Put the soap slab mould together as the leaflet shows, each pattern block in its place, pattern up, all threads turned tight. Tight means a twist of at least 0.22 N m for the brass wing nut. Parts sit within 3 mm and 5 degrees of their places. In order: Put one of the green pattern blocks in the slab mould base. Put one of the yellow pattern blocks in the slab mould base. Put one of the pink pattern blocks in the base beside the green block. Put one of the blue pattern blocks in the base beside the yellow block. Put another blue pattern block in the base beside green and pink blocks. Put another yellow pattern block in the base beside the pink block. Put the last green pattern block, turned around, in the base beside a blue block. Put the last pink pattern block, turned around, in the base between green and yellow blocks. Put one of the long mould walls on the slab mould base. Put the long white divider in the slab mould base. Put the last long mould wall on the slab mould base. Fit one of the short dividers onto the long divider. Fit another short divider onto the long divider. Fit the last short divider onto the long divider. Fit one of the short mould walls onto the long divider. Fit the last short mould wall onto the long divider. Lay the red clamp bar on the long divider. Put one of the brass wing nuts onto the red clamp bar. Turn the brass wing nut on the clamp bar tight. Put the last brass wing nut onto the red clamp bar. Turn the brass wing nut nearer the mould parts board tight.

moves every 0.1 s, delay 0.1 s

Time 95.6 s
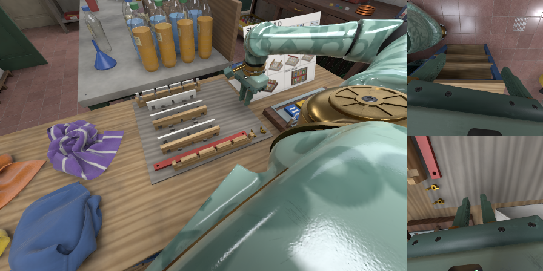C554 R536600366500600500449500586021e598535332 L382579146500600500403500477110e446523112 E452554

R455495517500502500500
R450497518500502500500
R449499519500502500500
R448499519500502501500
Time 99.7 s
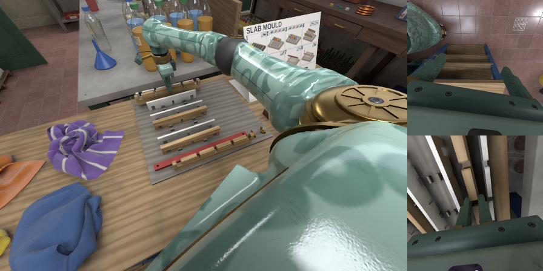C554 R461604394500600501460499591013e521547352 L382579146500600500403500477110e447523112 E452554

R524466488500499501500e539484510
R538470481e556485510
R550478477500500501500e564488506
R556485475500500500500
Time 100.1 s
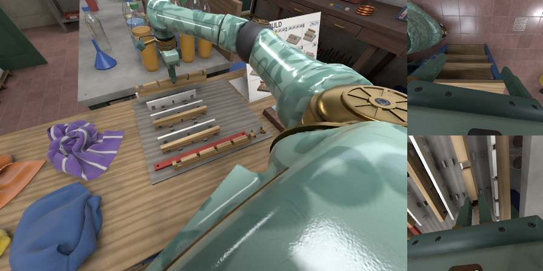C554 R473590388499600502459498591013e543541355 L382579146500600500403500477110e447523112 E452554

R559492476500500500500
R561497477501500500500
R562499480
R563500483500499500500
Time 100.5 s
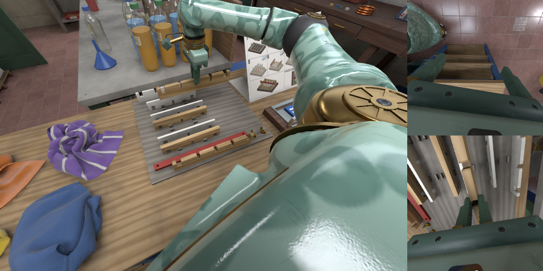C554 R499588378498600504459495591013e571539350 L382579146500600500403500477110e447523112 E452554

R564500485500499500500
R565499488501500500500
R565499491501500501500
R565499493501500500500
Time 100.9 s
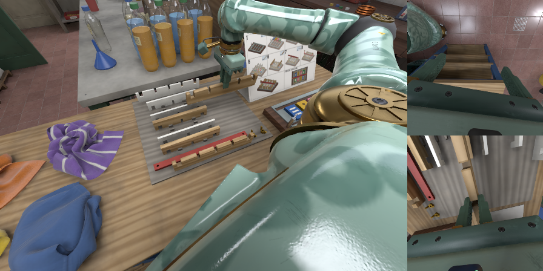C554 R526588372497600506458493591013e595536335 L382579146500600500403500477110e447523112 E452554

R566499497501500500500e539494456
R565499500501500500500e534499456
R565499502501500500500
R565499504502500500500
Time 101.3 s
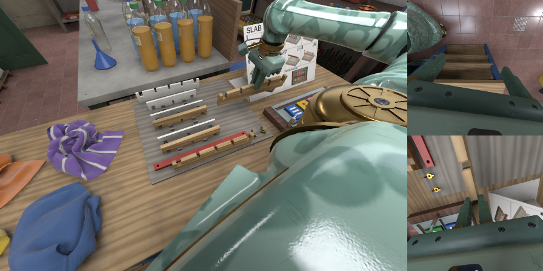C554 R554588371495600508458491590013e610534316 L382579146500600500403500477110e447523112 E452554

R564500507
R563500510501500500500e511508475
R563502513501499500500e508511480
R561505514502500500500e504511489
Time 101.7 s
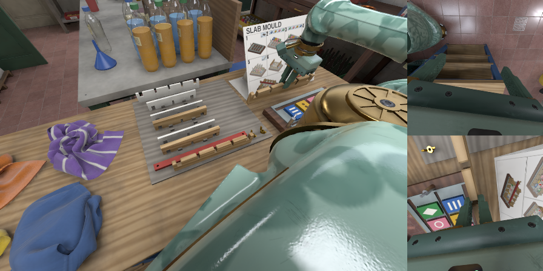C554 R581588375494599509458489590013e616537304 L382579146500600500403500477110e447523112 E452554

R556510515502500500500e502511494
R549514515e499512502
R536517512
R523517509501500499500
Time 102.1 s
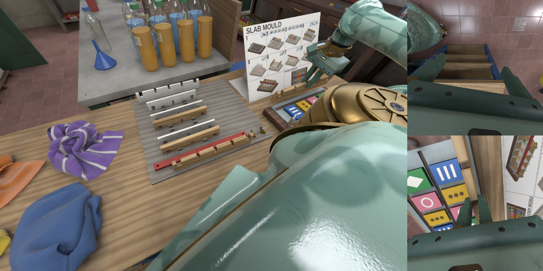C554 R604594381493599511457487589013e616542304 L382579146500600500403500477110e446523112 E452554

R512512505
R505508502
R501505501
R500503501
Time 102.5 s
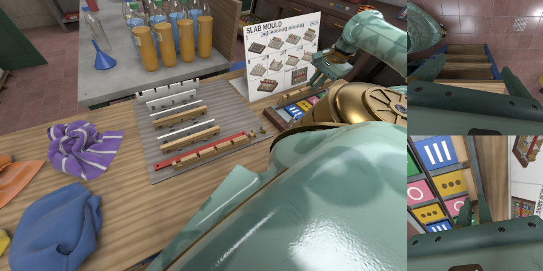C554 R609599383494599512457487589013e615543304 L382579146500600500403500477110e447523112 E452554

hold
hold
hold
hold
R500506499500500501500
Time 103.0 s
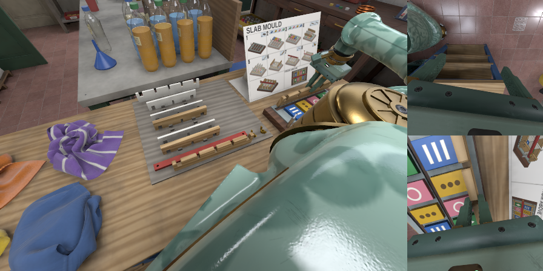C554 R609600383494599512457486589013e615543304 L382579146500600500403500477110e447523112 E452554

R501513499
R501512499
R501507499
R501502500
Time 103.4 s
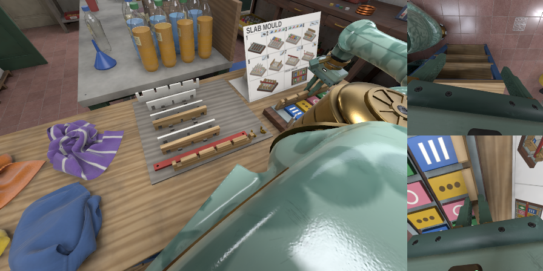C554 R609604383493599512457486589013e615545304 L382579146500600500403500477110e447523112 E452554

R502500500
R501501501
R500501500500500499500
R500501499
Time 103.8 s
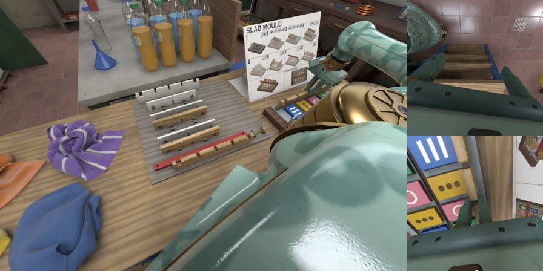C554 R609605383493599512457486589014e615545305 L382579146500600500403500477110e447523112 E452554

hold
R499501500496500498500
R498501502491500496500
R498502503491500495500
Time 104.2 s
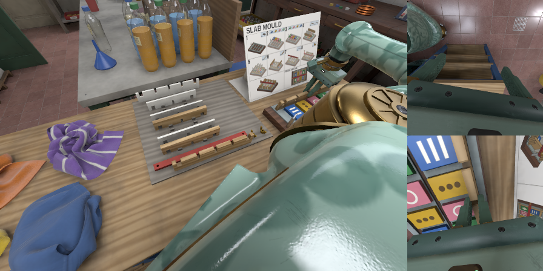C554 R609606383496600506457493590013e614543309 L382579146500600500403500477110e447523112 E452554

R498502502494500497500
R499501501
Re499505502
hold
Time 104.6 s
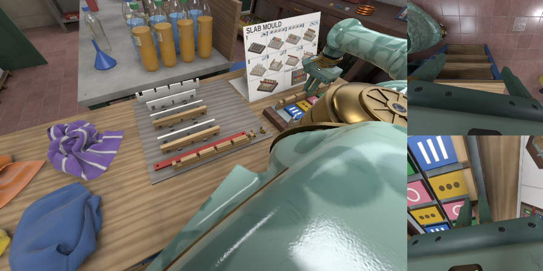C554 R609606384499600500457500590013e612542312 L382579146500600500403500477110e447523112 E452554

R500501500500499500500
hold
hold
R500501500500500500510
R500500500
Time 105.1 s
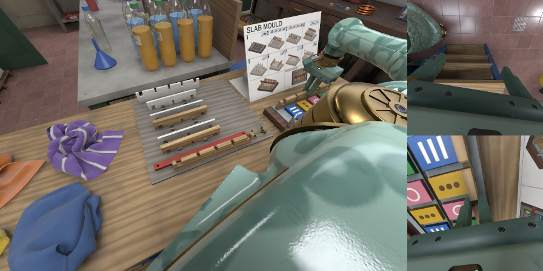C554 R609605384499600500457500590013e612542312 L382578145500600500403500477110e447523112 E452554

hold
hold
hold
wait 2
R499488500
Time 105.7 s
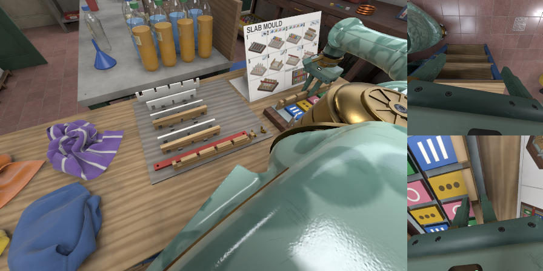C554 R609605384499600500457500590023e612542312 L382578145500600500403500477110e447522112 E452554

R498478500
R490477497
R479482495
R463487493500501500500
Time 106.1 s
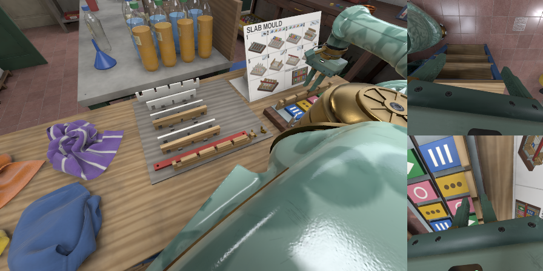C554 R604596383500600500457500590023e613539311 L382578146500600500403500477110e447522112 E452554

R449491490500502500500e500494501
R440493489500503500500e497495507
R435495490500503500500e493494514
R432498493499503501500e488495522
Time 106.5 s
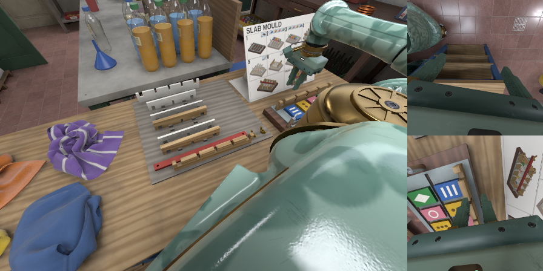C554 R580594379501600501460500592023e612537314 L382579146500600500403500477110e446523112 E452554

R431500496499503501500e484497527
R432501499500503501500e478499533
R432501502500503501500e472501537
R432500506500503501500
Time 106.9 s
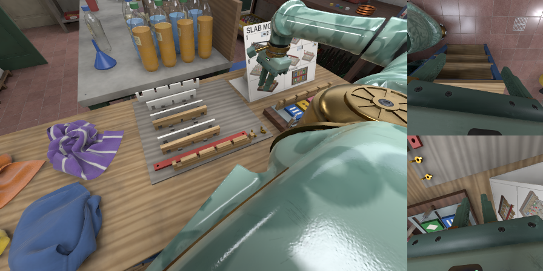C554 R551593378500600500464500593023e602536327 L382579146500600500403500477110e447523112 E452554

R433501511500504500500
R435501518500504500500
R438501525500504501500
R443501533500504501500e444504532
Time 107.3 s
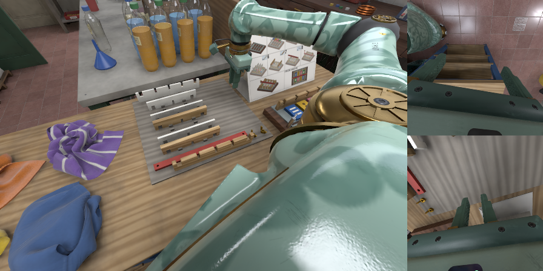C554 R523594385500600499470501595023e582539345 L382579146500600500403500477110e447523112 E452554

R448501540500504500500
R456504546501504500500
R465509547501504500500
R478512540502503500500
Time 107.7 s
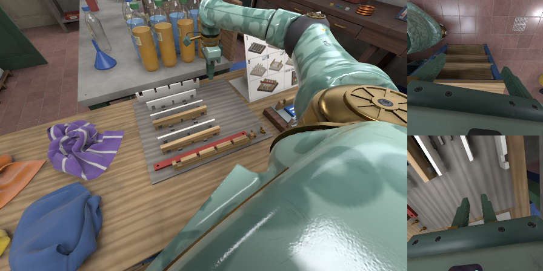C554 R503596403501600498476502597023e555541354 L382579146500600500403500477110e447523112 E452554

R488513530502502500500
R495511519
R499509510
R501506505
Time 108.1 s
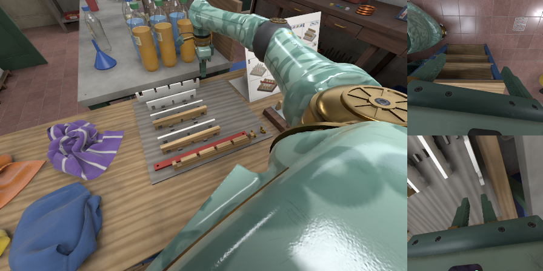C554 R498601412501600499478501597023e542543355 L382579146500600500403500477110e447523112 E452554

R502503502501501500500
hold
hold
hold
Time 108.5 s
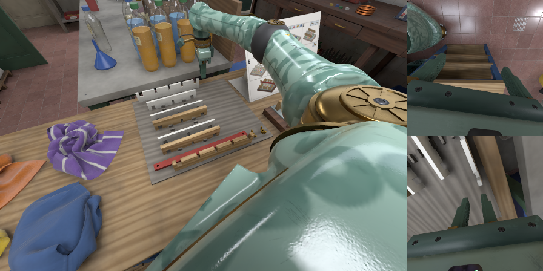C554 R499602413501600500479500598023e542544355 L382579146500600500403500477110e447523112 E452554

B500502505
B501507519
B503512536
B504516548
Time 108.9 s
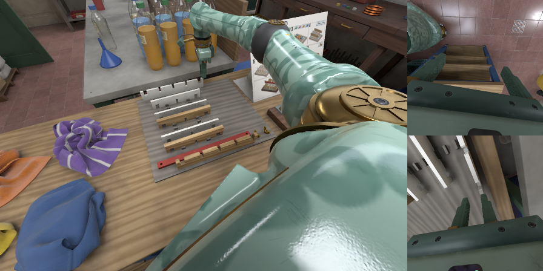C554 R499602413500600500479500598023e542544355 L382578146500600500403500477110e446523111 E452554

B504517549
B503514540
R502500501 B501508523
hold
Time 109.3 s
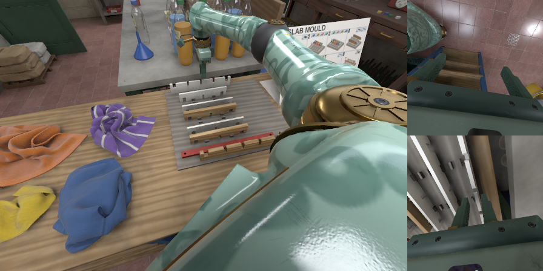C554 R499601413501600500479500598023e543544356 L382579146500600501403500477110e447523112 E452554

hold
hold
hold
hold
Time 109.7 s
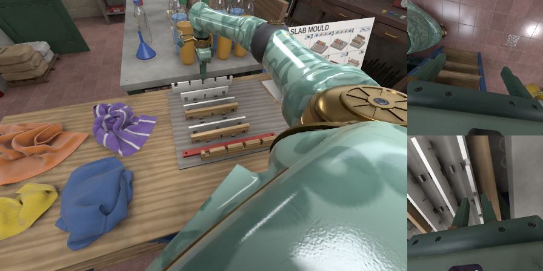C554 R499602413501600500479500598023e542544355 L382579146500600500403500477110e447523112 E452554

hold
hold
hold
hold
R500507500
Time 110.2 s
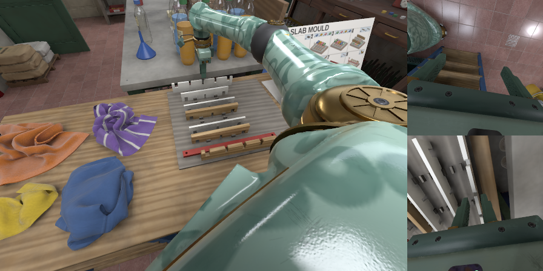C554 R499602413501600500479500598023e542544355 L382579146500600500403500477110e447523112 E452554

R500515500
R499520499
R500522499
R501519500
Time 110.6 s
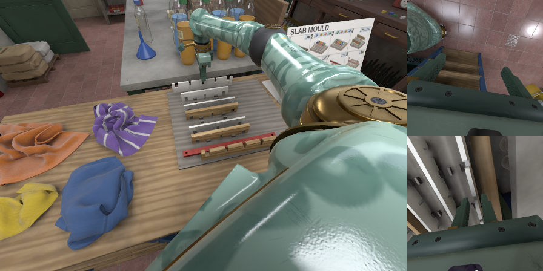C554 R498609413501600500479500598023e541548355 L382579146500600500403500477110e447523112 E452554

R501514500
R500508500
hold
hold
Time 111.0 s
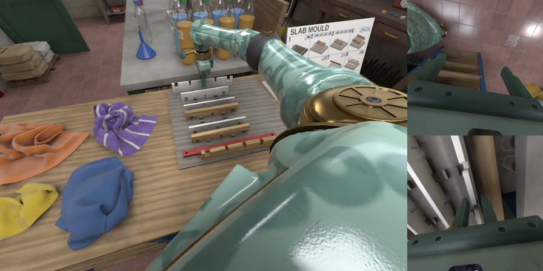C554 R499614413501600500479500598023e540550354 L382579146500600500403500477110e447523112 E452554

R500499500500499501476
hold
R500499499500500500500
hold
